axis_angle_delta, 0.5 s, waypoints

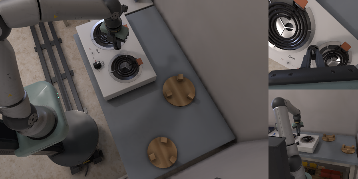R 516 163 129, 1 1 -100, 67 -74 0, 13. Base. Camera 391 -322 868, 13 31 -94, 91 -41 -1

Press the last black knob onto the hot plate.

position: -11.3 3.6 -0.9; rotation: -0.01 0.01 -1.00 38.5; gripper: 0.0
base: 0.0 0.0 0.0
